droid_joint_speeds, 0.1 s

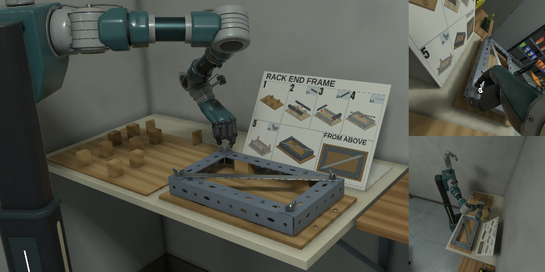R joints 79 78 -115 110 -115 95 -13, 319 -444 79, -1 0 -100, -61 -79 1, 17, tips 15 22 124, 16 67 125, 6 43 74, -9 40 66, -21 39 59. Torso joints 806. Base. Camera -1123 -645 633, 92 17 -34, 15 -99 -7

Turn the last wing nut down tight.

[-0.09, -0.02, 0.00, 0.33, -0.01, 0.09, 0.35, 0.80, 0.000, 0.000, 0.000, -0.001, 0.013, 0.012, 0.000, 0.000, 0.000, 0.000, 0.000, 0.000, 0.000, 0.000, 0.000, 0.000, 0.000, 0.000, 0.00]
